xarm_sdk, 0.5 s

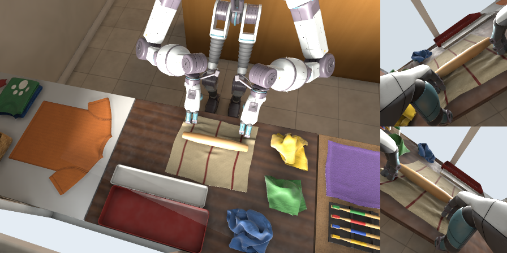R 562 -69 816, -5 -1 -100, 100 1 -5, 59, tips 21 18 153, 30 98 154, 6 98 154. L 567 170 814, -4 1 -100, -100 -1 4, 59, tips 21 -18 153, 30 -98 155, 6 -98 155. Base. Camera 1102 118 1812, -42 -17 -89, -26 96 -7
right.set_servo_cartesian([561.5, -69.2, 816.3, -177.1, 0.5, 90.7])
right.set_gripper_position(424)
right.move_thumb(21.4, 18.2, 153.0)
right.move_index(29.9, 97.9, 154.5)
right.move_middle(6.1, 98.0, 154.3)
left.set_servo_cartesian([566.7, 170.2, 814.2, 177.8, 0.3, -89.6])
left.set_gripper_position(423)
left.move_thumb(21.0, -18.4, 153.4)
left.move_index(29.6, -97.9, 155.0)
left.move_middle(5.9, -98.2, 154.7)
base.move(0.0, 0.0, 0.0)

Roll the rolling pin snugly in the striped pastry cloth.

right.set_servo_cartesian([558.9, -69.4, 816.3, -176.6, 0.3, 90.7])
right.set_gripper_position(428)
right.move_thumb(21.0, 17.3, 153.0)
right.move_index(29.9, 98.1, 154.5)
right.move_middle(6.1, 98.1, 154.3)
left.set_servo_cartesian([565.8, 169.9, 814.7, 177.2, 0.5, -89.7])
left.set_gripper_position(426)
left.move_thumb(21.2, -18.1, 153.4)
left.move_index(29.6, -98.2, 155.0)
left.move_middle(5.9, -98.2, 154.6)
base.move(0.2, 0.0, 0.0)
